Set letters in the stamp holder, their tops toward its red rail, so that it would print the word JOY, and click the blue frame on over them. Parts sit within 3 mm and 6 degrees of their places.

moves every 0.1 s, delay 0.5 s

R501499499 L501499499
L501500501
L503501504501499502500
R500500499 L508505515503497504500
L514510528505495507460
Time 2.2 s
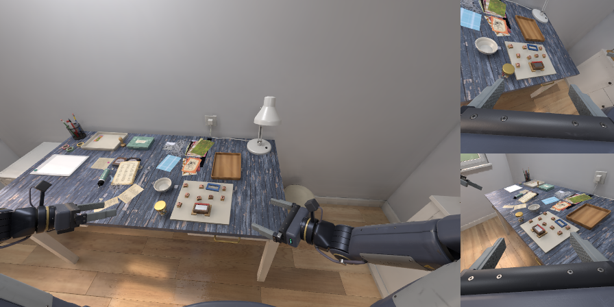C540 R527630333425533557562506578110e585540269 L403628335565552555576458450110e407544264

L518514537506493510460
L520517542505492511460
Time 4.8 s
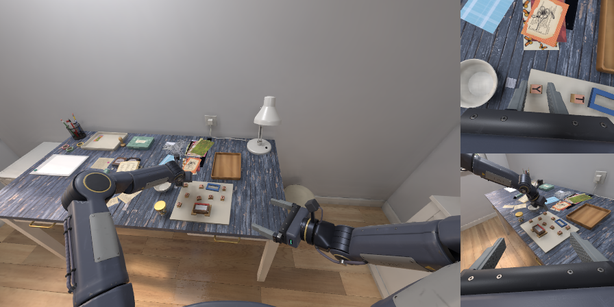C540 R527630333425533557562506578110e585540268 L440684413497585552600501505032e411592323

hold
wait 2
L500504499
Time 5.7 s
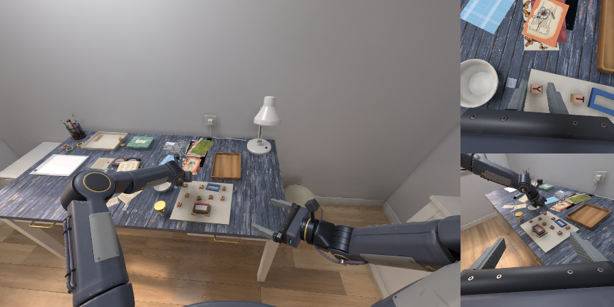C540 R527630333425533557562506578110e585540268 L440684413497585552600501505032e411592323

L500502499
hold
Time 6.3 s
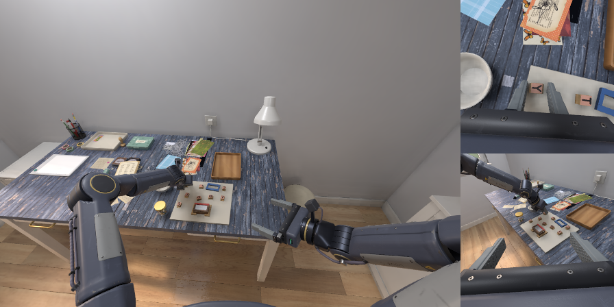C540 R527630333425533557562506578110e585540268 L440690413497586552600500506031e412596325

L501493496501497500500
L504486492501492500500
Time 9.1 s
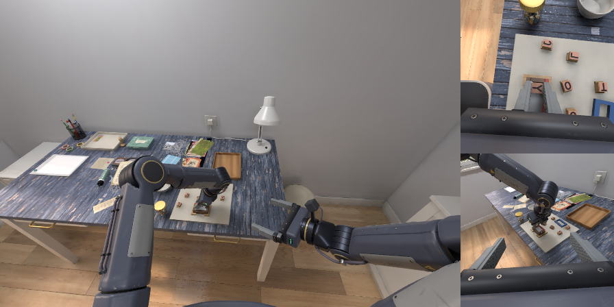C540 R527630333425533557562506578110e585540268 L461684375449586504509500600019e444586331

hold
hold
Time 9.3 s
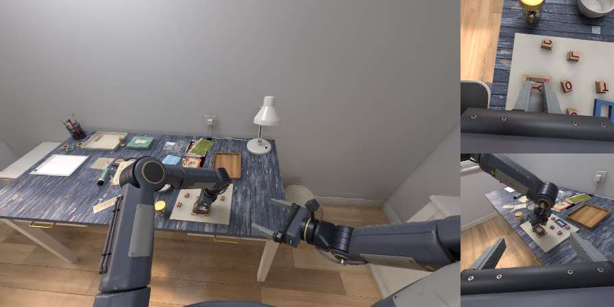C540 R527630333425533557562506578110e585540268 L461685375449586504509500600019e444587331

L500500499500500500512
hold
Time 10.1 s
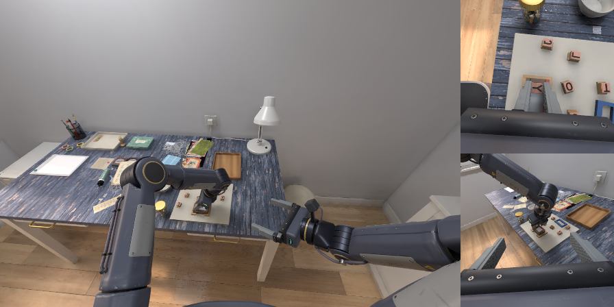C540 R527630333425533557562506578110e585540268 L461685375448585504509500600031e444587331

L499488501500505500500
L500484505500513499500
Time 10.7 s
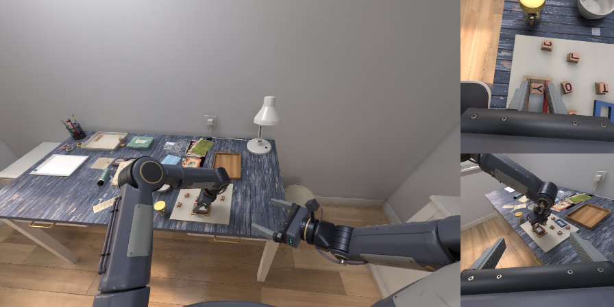C540 R527630333425533557562506578110e585540268 L461682376449586507515501599031e443586331

L499500517500540499500
L499502518500541499500
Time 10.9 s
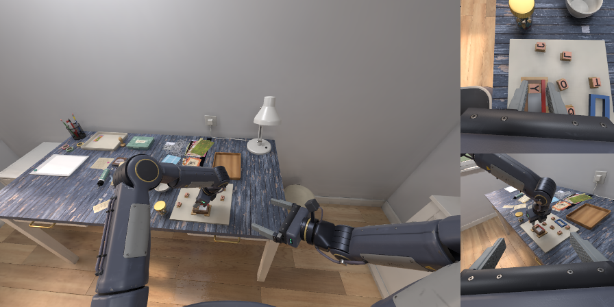C540 R527630333425533557562506578110e585540268 L460679378451586514527500596031e441582329

L500506515500534499500
L500512511500525500500
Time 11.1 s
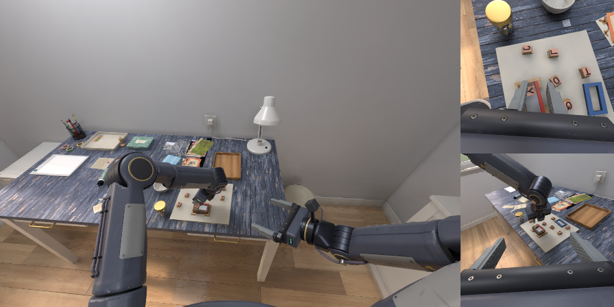C540 R527630333425533557562506578110e585540268 L461679382456586527553501585031e438580328

L500514507501517500500
L500511503501508499500
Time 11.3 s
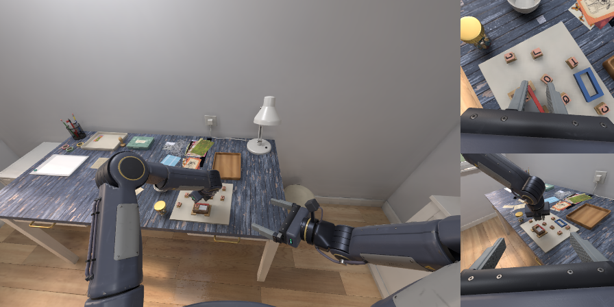C540 R527630333425533557562506578110e585540268 L460679386467586538576501564031e433578326

L499505500
L500501499500500500500
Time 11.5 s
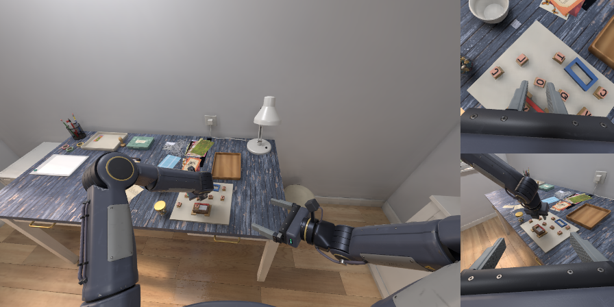C540 R527630333425533557562506578110e585540268 L461680389479587545591500542031e428578324

hold
hold
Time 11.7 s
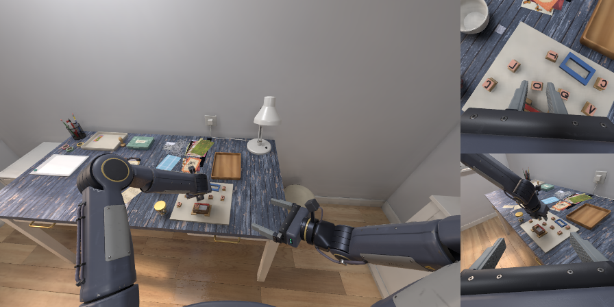C540 R527630333425533557562506578110e585540268 L461684391485586548596500529031e426580325

hold
L500503499
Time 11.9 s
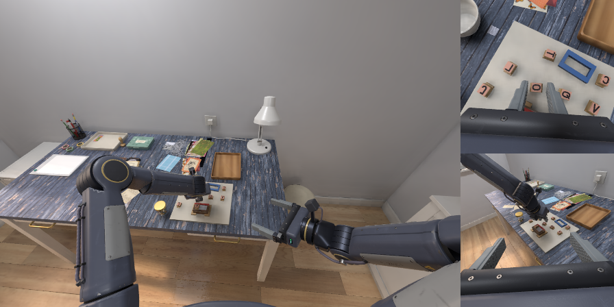C540 R527630333425533557562506578110e585540268 L461685391486586549596500527031e425581325

L500507499
L499509499
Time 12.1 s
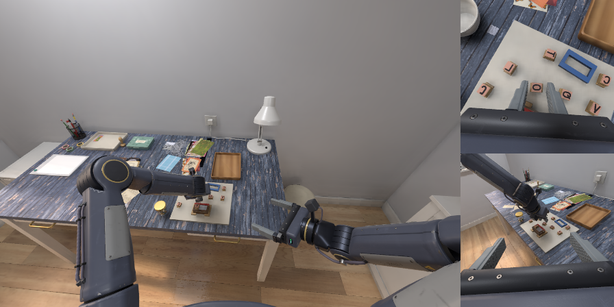C540 R527630333425533557562506578110e585540268 L461685391486586549596500527031e425581325

L499509499
L500508499
L500506499501500500469
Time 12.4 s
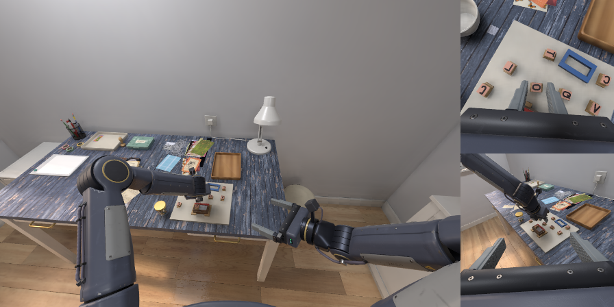C540 R527630333425533557562506578110e585540268 L461685391486586549596500527031e426581325

hold
L500500499500500500500
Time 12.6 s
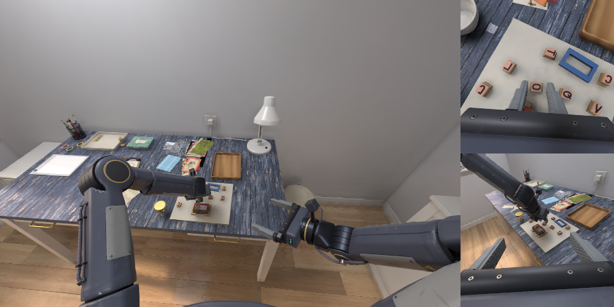C540 R527630333425533557562506578110e585540268 L461688391486586549596500527031e426583326

hold
hold
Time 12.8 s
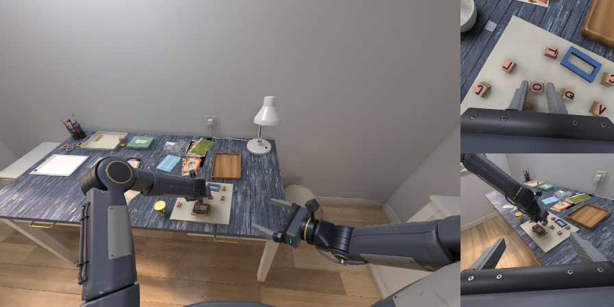C540 R527630333425533557562506578110e585540268 L461690391486586549596500527031e426584327

hold
L500498499
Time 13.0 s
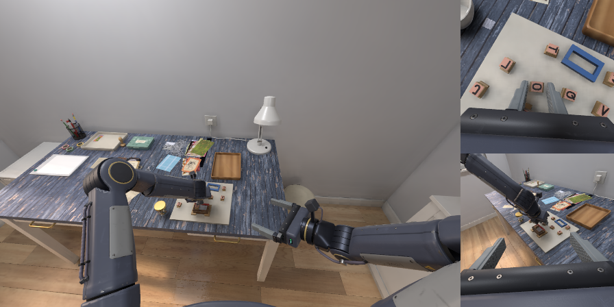C540 R527630333425533557562506578110e585540268 L461691391486586549596500527031e426585327

L500492498500496500500
L501484495500491500500
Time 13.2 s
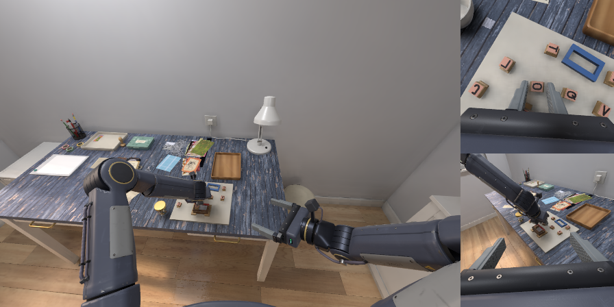C540 R527630333425533557562506578110e585540268 L461691391486586549596500527019e426585327

L503472489500480500500
L505464484500468500500
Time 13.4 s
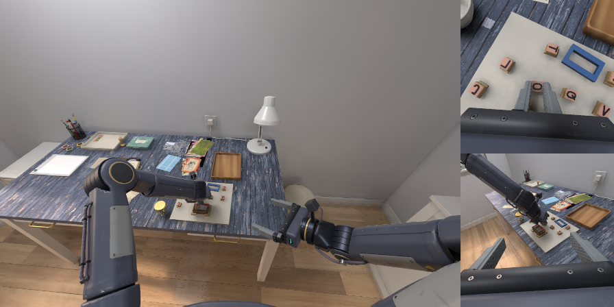C540 R527630333425533557562506578110e585540268 L461691391486586549596500527019e426585327

L507471481500461500500
L507486479499458500500
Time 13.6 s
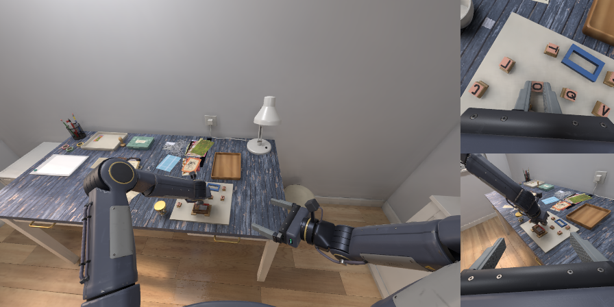C540 R527630333425533557562506578110e585540268 L461690391485586549596500530019e427584327

L508496478499457501500e526512511
L508501478500457501500
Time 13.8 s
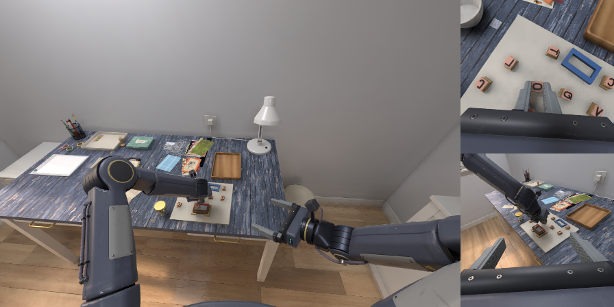C540 R527630333425533557562506578110e585540268 L461684389479586546591499542019e429580326

L506509482500465500500
L504514486500474500500
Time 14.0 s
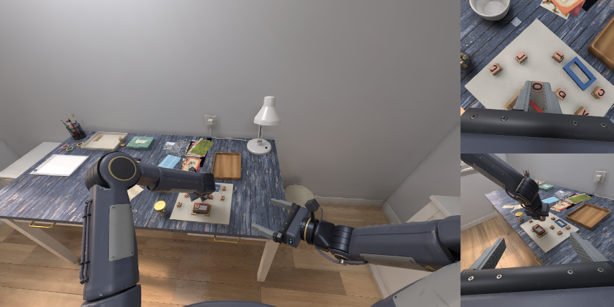C540 R527630333425533557562506578110e585540268 L463677385467586538574499567019e434577326

L502513491500485500500
L500509497500494500500
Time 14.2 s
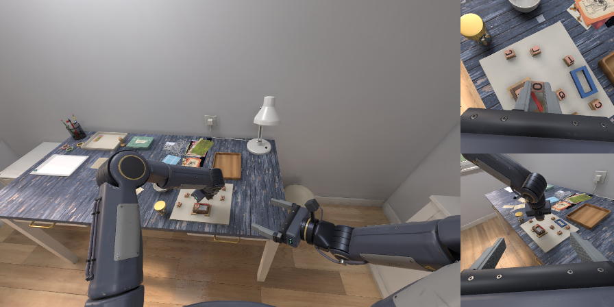C540 R527630333425533557562506578110e585540268 L464676381456586525549500587019e439579328

L499504499
hold
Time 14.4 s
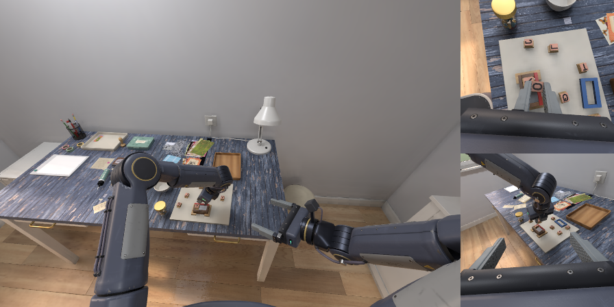C540 R527631333425533557562506578110e585540268 L466678377451586512523500597019e444583330

hold
L500500499
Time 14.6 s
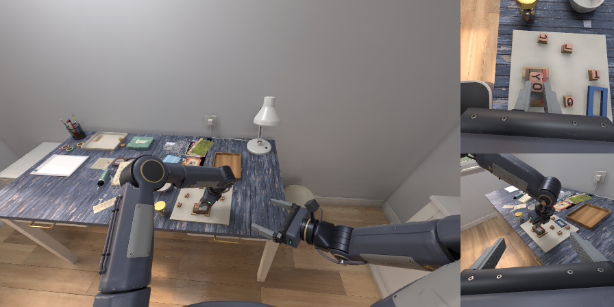C540 R527631333425533557562506578110e585540268 L466681375449586506511500599019e446586331

L500502499
L499503500
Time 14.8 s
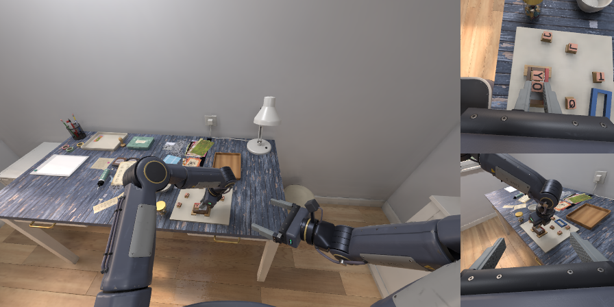C540 R527631333425533557562506578110e585540268 L466682375449586505509500600019e446587331

L499504500
L499504499
L498503499
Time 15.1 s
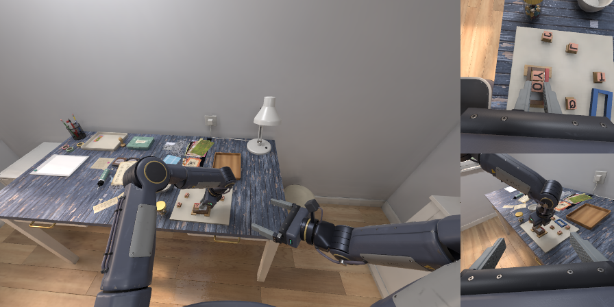C540 R527631333425533557562506578110e585540268 L466682375449586505509500600019e446587331

L498503499
L498502499
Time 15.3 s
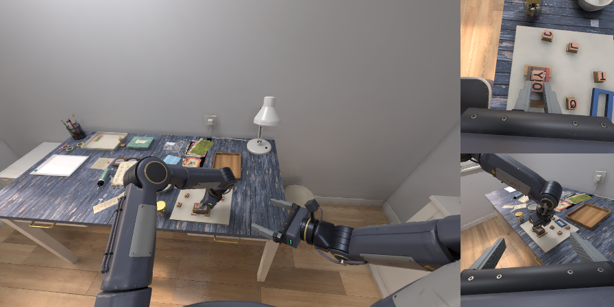C540 R527631333425533557562506578110e585540268 L466683375449586505509500600019e446588332

L498501499
L499500499
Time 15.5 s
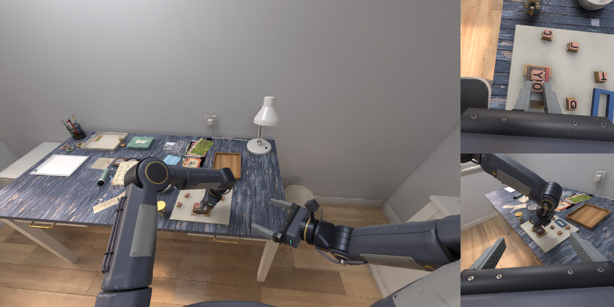C540 R527631333425533557562506578110e585540268 L466684375449586505509500600019e446588332

hold
hold
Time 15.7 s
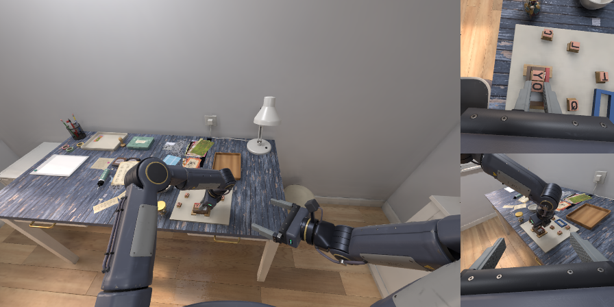C540 R527631333425533557562506578110e585540268 L466685375449586505509500600019e446589332

L500499499500500500512
hold
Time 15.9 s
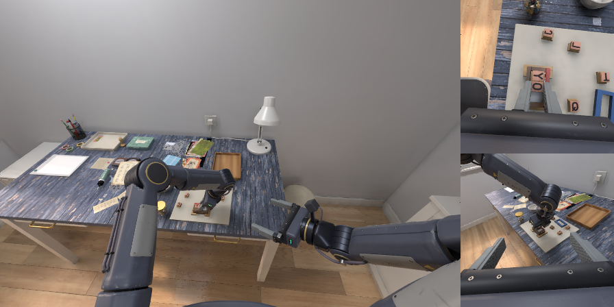C540 R527631333425533557562506578110e585540268 L466686375449586505509500600019e446589332

hold
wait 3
L499496500
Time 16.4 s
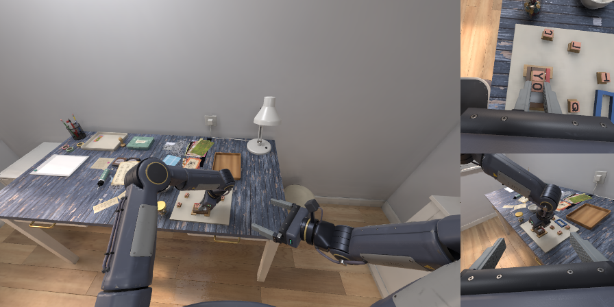C540 R527631333425533557562506578110e585540268 L466686375449586505509500600019e446589332

L498489500
L490482501500501500500
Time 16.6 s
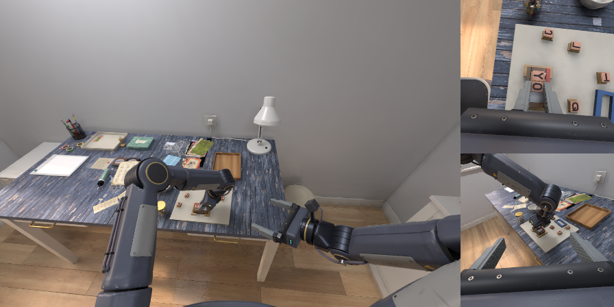C540 R527631333425533557562506578110e585540268 L466686375449586505509500600031e446589332

L477477504500503500500
L462483507500504499500
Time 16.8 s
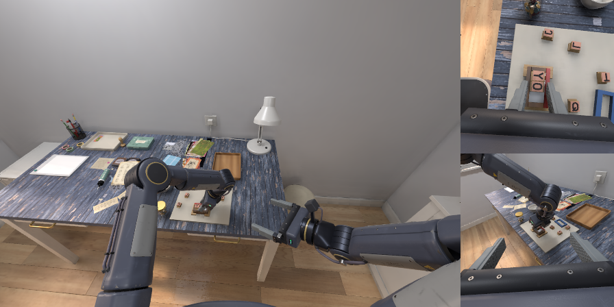C540 R527631333425533557562506578110e585540268 L466685375449586505509500600031e446589332

L447493511500505499500
L445506512500505499500
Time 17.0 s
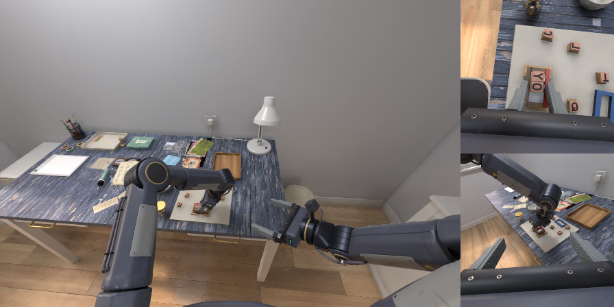C540 R527631333425533557562506578110e585540268 L465684375449586505509500600031e446588332

L454517510500505500500
L471520505
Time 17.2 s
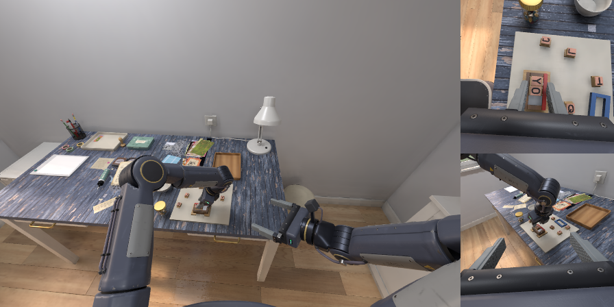C540 R527631333425533557562506578110e585540268 L459678376450586506512500599031e442584330

L487516502500502500500
L496508500
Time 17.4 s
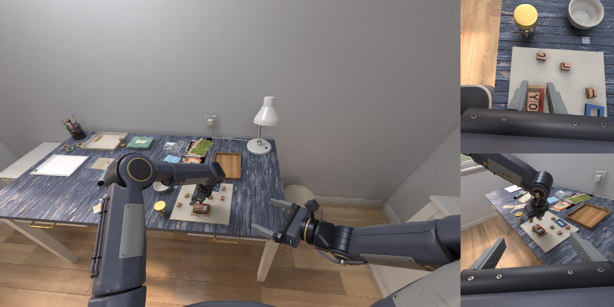C540 R527631333425533557562506578110e585540268 L450677378450587508515500599031e435581328

L500502499
L500500499
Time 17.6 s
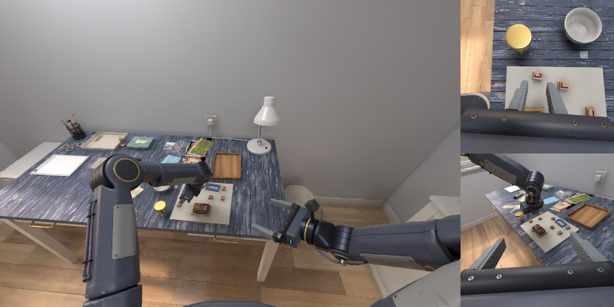C540 R527631333425533557562506578110e585540268 L440681381451587509519500598031e429582327

hold
hold
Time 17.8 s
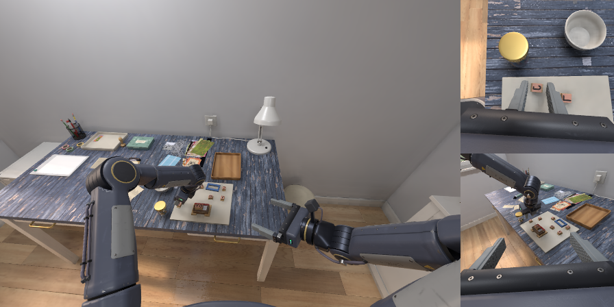C540 R527631333425533557562506578110e585540268 L436685382451587510520500598031e428585327

L500503499
L500507499
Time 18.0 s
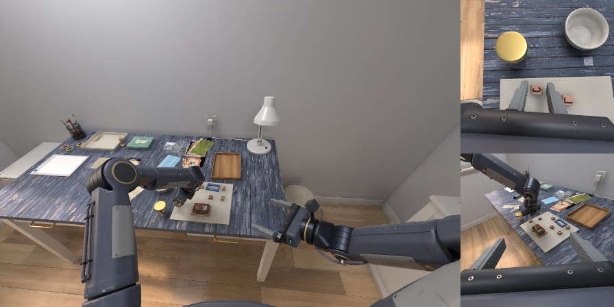C540 R527631333425533557562506578110e585540268 L436685382451587510520500598031e427585327

L500509499
L500509500
L500508500
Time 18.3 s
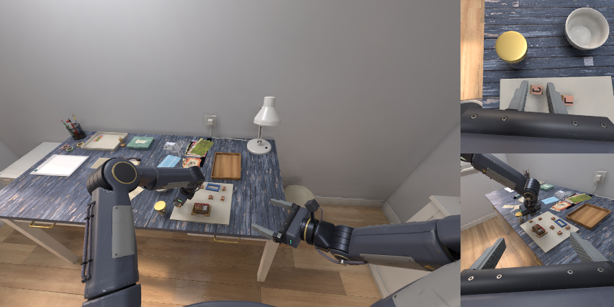C540 R527631333425533557562506578110e585540268 L436685382451587510520500598031e428585327

L500505499500500500469
L499502499
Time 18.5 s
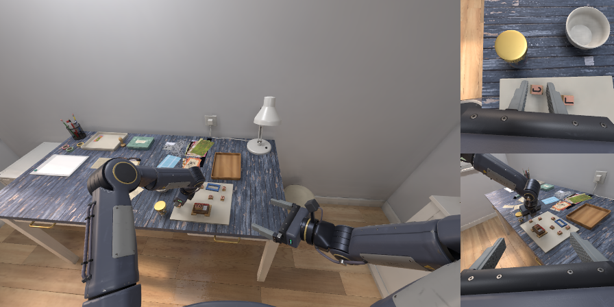C540 R527631333425533557562506578110e585540268 L436687382451587510520500598031e428586328

hold
hold
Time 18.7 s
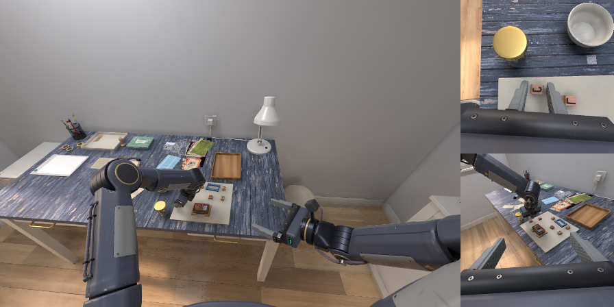C540 R527631333425533557562506578110e585540268 L436690382451587510520500598031e428588329

hold
hold
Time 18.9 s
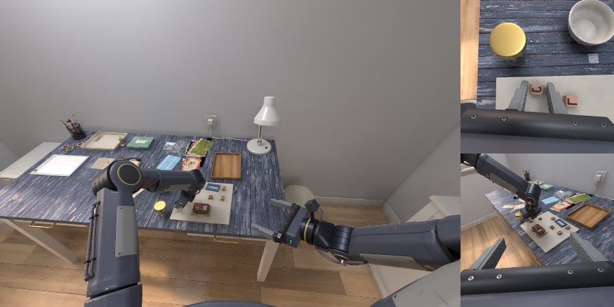C540 R527631333425533557562506578110e585540268 L436691382451587510520500598031e428588329

L501498499
L502493499500503500500
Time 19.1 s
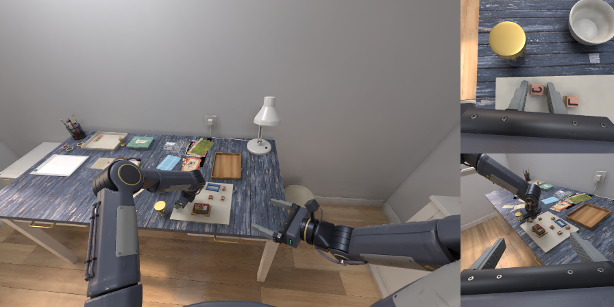C540 R527631333425533557562506578110e585540268 L436691382451587510520500598025e428589329

L503485498500508500500
L507473497500519500500
